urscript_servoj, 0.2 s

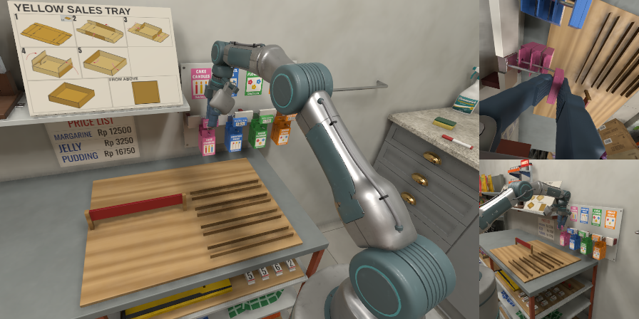R joints 2 52 47 10 80 -84, 764 17 1047, 4 16 -99, -99 17 -1, 13. Torso joints 168. Base. Camera -42 404 1507, 69 -45 -57, -50 -86 7
servoj([0.0320, 0.9082, 0.8130, 0.1675, 1.3881, -1.4657])
rq_move(218)
set_torso([0.168])
set_base([0.000, 0.000, 0.0000])

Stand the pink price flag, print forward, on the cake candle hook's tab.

servoj([0.0323, 0.9076, 0.8311, 0.1682, 1.3714, -1.4689])
rq_move(225)
set_base([0.000, 0.000, -0.0001])
